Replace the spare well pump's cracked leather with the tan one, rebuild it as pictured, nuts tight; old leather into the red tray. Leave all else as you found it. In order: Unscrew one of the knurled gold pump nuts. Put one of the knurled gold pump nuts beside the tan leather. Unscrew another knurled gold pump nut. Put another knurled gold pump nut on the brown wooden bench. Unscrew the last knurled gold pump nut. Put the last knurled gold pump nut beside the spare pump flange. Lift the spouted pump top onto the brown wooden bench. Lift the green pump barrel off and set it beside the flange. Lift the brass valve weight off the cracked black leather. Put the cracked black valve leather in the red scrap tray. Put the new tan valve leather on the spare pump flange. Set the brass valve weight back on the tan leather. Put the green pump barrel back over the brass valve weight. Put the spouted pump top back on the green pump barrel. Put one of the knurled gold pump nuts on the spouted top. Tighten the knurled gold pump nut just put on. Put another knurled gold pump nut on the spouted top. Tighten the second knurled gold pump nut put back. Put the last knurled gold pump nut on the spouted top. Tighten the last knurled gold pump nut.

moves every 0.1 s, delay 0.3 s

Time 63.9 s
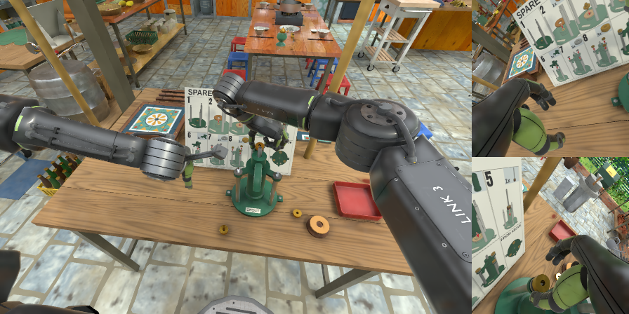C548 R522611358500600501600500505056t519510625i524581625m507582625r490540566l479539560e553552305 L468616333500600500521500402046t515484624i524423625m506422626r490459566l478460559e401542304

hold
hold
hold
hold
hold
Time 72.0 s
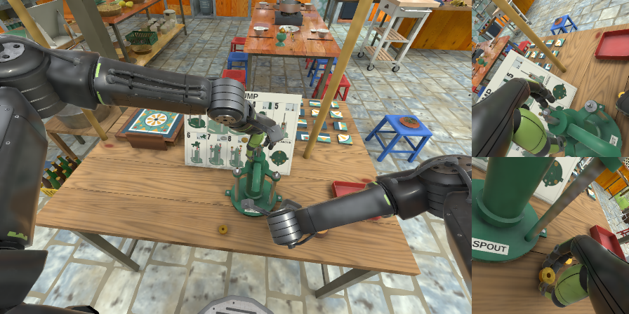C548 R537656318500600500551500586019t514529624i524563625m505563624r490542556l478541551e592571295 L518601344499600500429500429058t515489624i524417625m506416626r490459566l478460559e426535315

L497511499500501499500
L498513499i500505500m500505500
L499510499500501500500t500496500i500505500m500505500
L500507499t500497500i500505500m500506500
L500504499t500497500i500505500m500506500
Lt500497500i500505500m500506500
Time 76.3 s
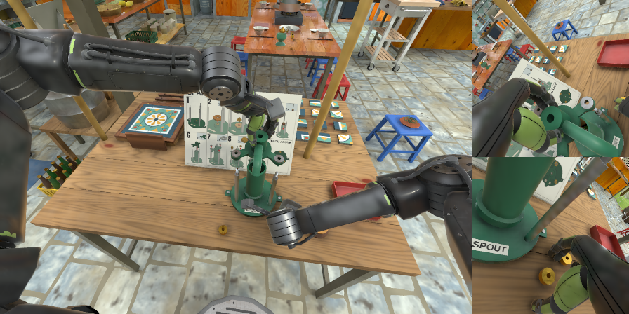C548 R536656317500600500552500586075t515501624i524592625m506592625r490540563l479539558e592571294 L516586343501600500428501430031t516477624i524432625m506430625r490457556l478458551e423528312

R492464509503512502500 L462522492e466517488
R489462511504515502500 L466527492498500499500e472519489
R489462512504516502500 L472530493498500499500e476519490
R489464513504517503500e483479510 L480535495497500500500e484522495
R490464514505517503500e479469511 L485538496497500500500e491522498
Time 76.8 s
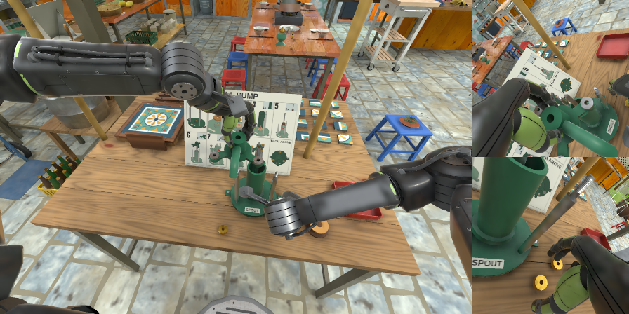C548 R534642320498600504562499578075t515501624i524592625m506592625r490540566l478539559e590565296 L499590340502600497429500430031t515477624i524432625m506430625r490457556l478458551e405534305

R490463513505517502500e477463510 L488540497497500499500e492521498
R490463512504517502500e477464507 L488540496498499499500e493520498
R489463512504517503500e480472504 L488539496498499499500e493520498
R489463513505517503500e481475503 L488539496498500499500e496520497
R490464512505517503500e477471501 L488539497498500500500e496521497
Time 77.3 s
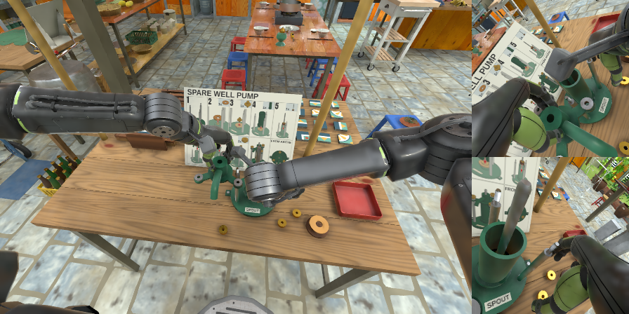C548 R528623328495599513583497555075t515501624i524592625m506592625r490540566l478539559e580549301 L489612338504600493429498430031t515477624i524432625m506430625r490457556l478458551e398545302

R489464513504517502500e475467499 L488538497498500500500e497520499
R488465515504517503500e474471498 L490534496498499499500e499518499
R486469516504516503500e475480498 L493528497e501515499
R486484516504515502500e475497502 L496520498499500500500t505464486e502511501
R488502514504512502500e479516506 L499514498e503508501
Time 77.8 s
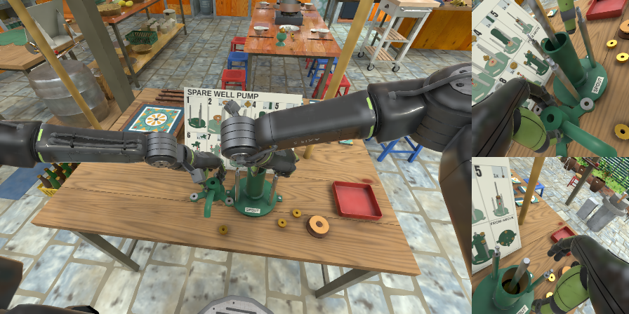C548 R522604336496598522597498526075t515501624i524592625m506592625r490540566l478539559e568534301 L482635336505599489429496429031t515477624i524432625m506430625r490457556l478458551e396557301

R493522508503507501500e488529508 L501509499e503506502
R499533502e496535507 L501506499e504504502
R501531498e500533505 L501501499e502501501
R502523497e500523503 L501498498e501499501
R501512497 Le501498501
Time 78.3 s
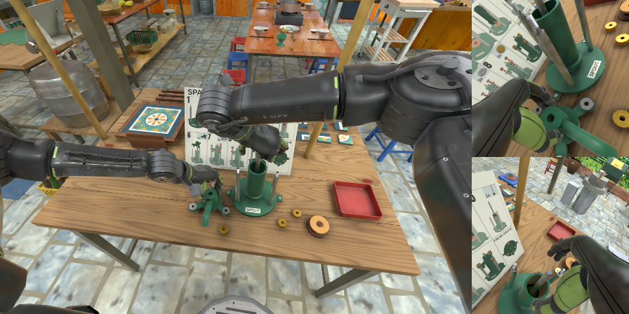C548 R517605344499596528600500505075t515501624i524592625m506592625r490540566l478539559e560541303 L481646336506599488430495429031t515477624i524432625m506430625r490457556l478458551e397562301

hold
hold
hold
hold
R501505499t500506500i500495500m500495500e499511501
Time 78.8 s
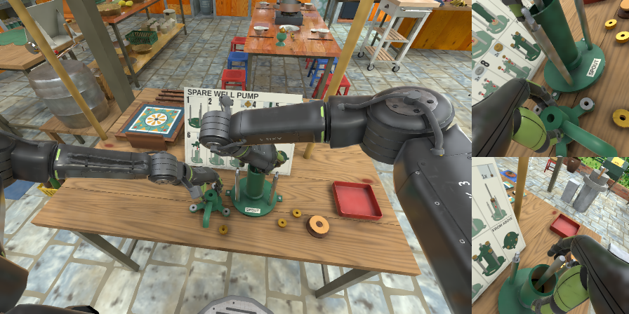C548 R516613343498596528600500505075t515501624i524592625m506592625r490540566l478539559e560547304 L481647336506599488430496429031t515477624i524432625m506430625r490457556l478458551e397562301

R500511499499500500500e501521501
R500513499i500495500m500495500e499521501
R500510499t500505500i500495500m500495500e498514501
R500507498t500505500i500495500m500495500e498510500
R501504498t500505500i500495500m500495500
Rt500505500i500495500m500495500
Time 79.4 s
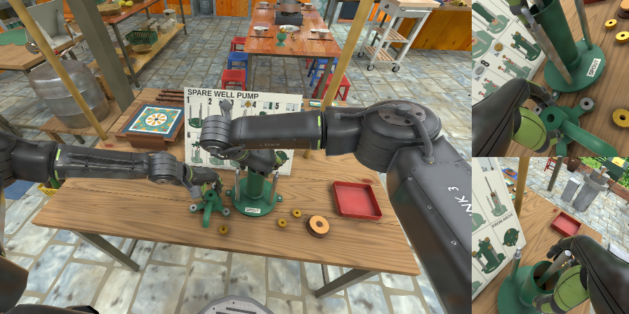C548 R516618344499596527600500505065t515507624i524587625m506587625r490540566l478539559e560554305 L481647336506599488430496429031t516477624i524432625m506430625r490457556l478458551e397562301

Rt500504500i500495500m500501500
Rt500504500i500501500m500501500
Rt500508500i500496500m500496500
Rt501524496i499488499m500487498r500501498l501501498
Rt503537490i498478497m500480495r500500497
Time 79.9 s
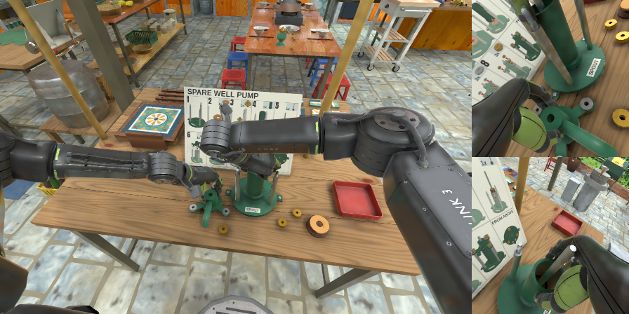C548 R516619344499596527600500505054t515513624i524582625m506583625r490540566l478539559e560555305 L480646336506599488430496429031t516477624i524432625m506430625r490457556l478458551e397562301

Rt504541487i498477496m500479494l501501497
Rt504542486i498476495m500477493r500500497
Rr500500497l500500498 L501499499500500500500t503472491i498512496m499513496
R501495499i497476495l500500498 Lt501490498i499504499m500505499
R502489499r500500497l500500498 L501498499t500501500i500499500m500499500
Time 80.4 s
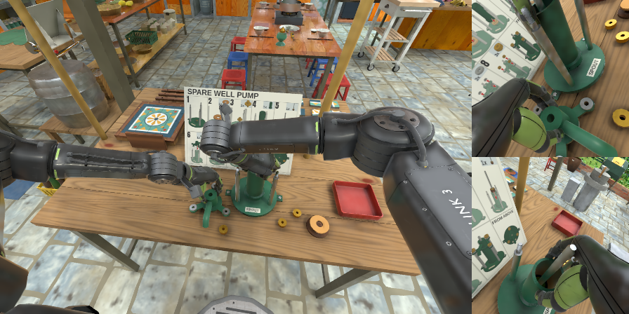C548 R516619344499596527600500505049t515516624i525580626m506580625r490540563l479540557e560556305 L481646336506599488430496429031t516477624i524432625m506430625r490457556l478458551e397562301

R506476501e504477499 L500497499t500503500i500497500m501497500
R514465504r500501497l500501498e507462498 L500495498t500502500i500496500m500496500
R529467509e518465496 L500489497
R541482514e529479494 L502482494m500499500
R545495516500496500500t505543485r500501498l500501498e534491493 L506475484502498502500m500501500r500501502l500501502
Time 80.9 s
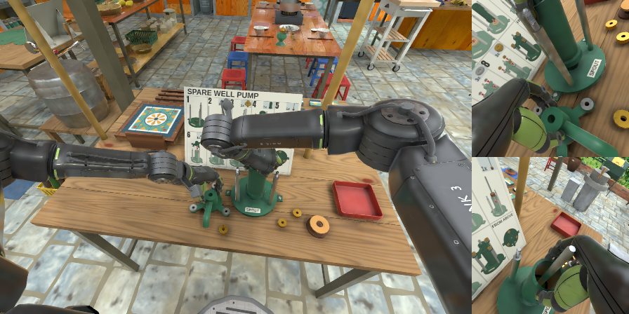C548 R519613344498596527600500505049t514515625i525580626m506580625r490540559l478540554e562548304 L481646336506599488430496429038t516481625i525429625m506428625r490457556l478458551e397562301

R540500513500491500500e534496492 L510470473503497503500t500499500r500501504l501503503
R528502507501486500500e530498492 L514472464504496504500t500498500i499500500r500503505l501502505
R517502503501483500500t506543485r500502499e525497492 L518474461505495505500r500501506l500501503
R512503500501482500500e522498492 L528474468506495505500r500500504l500500502
R513504500500482500500e523500491 L537475480505495505500t499499500r500499504l500500502
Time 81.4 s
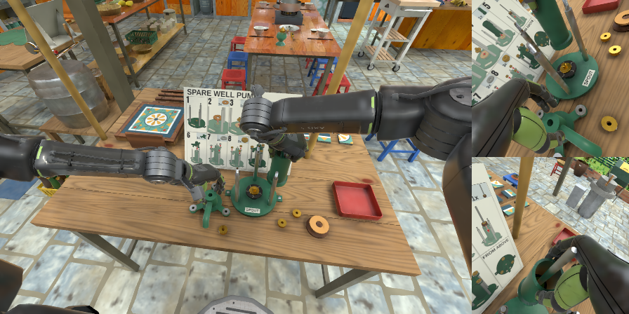C548 R538611352495596527599500517049t514515625i525579626m506580625r490542556l478542551e579542300 L484633326503600492433496426038t516481625i524427625m506428625r490459560l479461554e394558299

R514505501500482501500e525505490 L544476491505495505500r500500502
R514505502500482501500 L545477499505495505500r500500502
R513505501501482501500e513501493 L540479514505495506500r500501501l500500502e553485522
R512504500501482500500e523502487 L531482528505495506500e543484515
R511504499501482500500e524506486 L523490536505495505500e532490509
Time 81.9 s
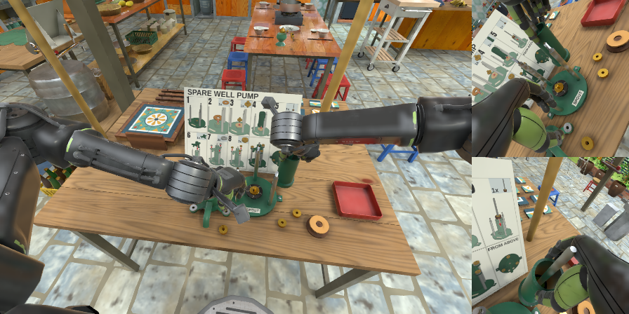C548 R544616353486596523587501549049t515515625i525579626m506580625r490543556l478542551e592544295 L502621318494600502440498420037t515479625i524427625m506428625r490459565l478461557e417556314

R511507500501483500500e521506487 L518502538505496503500l501500501e525500505
R507509500500488500500e511506493 L512521531503498502500
R504509500500494500500e504507498 L507536522
R500508499e501506500 L503541515
R500506499e499505501 L501538512501500499500
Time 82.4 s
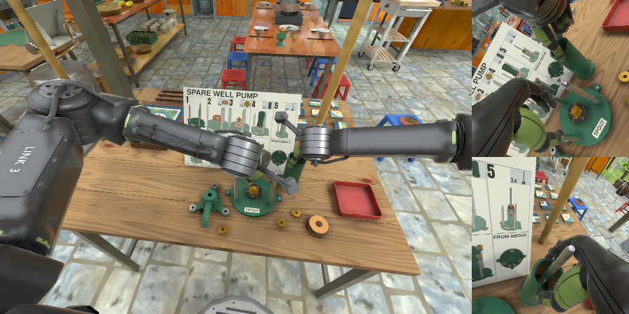C548 R549622354480596519569500573049t515515625i525579626m506580625r490543556l478542551e602546289 L514620336485598509447499415036t515479625i524427625m506428625r490460566l479461559e433553319

R499501498e499503501 L501531509
R499497498e499502501 L501521506
Re499501501 L501511502
hold
L499499499
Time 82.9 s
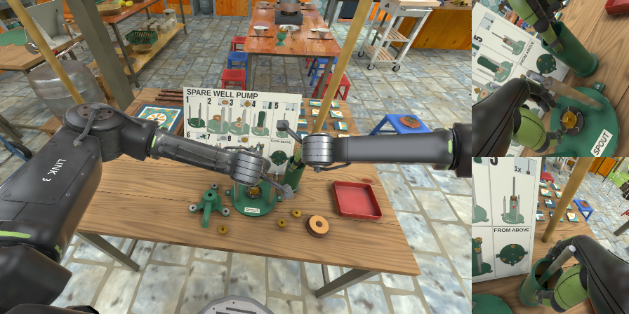C548 R550626354480596519568500574049t516515625i525580626m506580625r490543556l478542551e603548289 L516639343485598509447500415036t515479625i524427625m506428625r490460566l479461559e438564319

hold
hold
hold
L500505499t500494500i500505500m500505500
L500511498
L499513498i500505500m500505500
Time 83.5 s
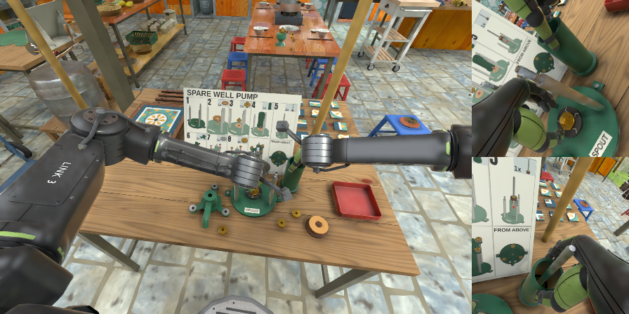C548 R550627354480596518568500574049t516515625i525580626m506580625r490543556l478542551e602549289 L516640343485598509447500415036t515479625i524427625m506428625r490460566l479461559e438565319

L499510499t500495500i500505500m500505500
L499507499t500495500i500505500m500505500
L499504498t500495500i500505500m500505500
L499502499t500495500i500505500m500505500
L499500499t500495500i500505500m500505500
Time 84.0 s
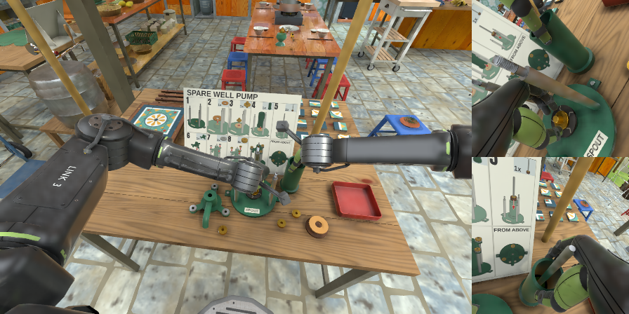C548 R550627354480596518568500574049t516515625i525580626m506580625r490543556l478542551e602549289 L517646343485598509447500415023t515472625i524434625m506434626r490460566l479461559e439569318

Lt500495500i500505500m500505500
Lt500495500i500505500m500506500
Lt500499500i500505500m500503500
Lt500496499i500502500m500502499
Lt501490496i499503498m500504497r500500499l500500499
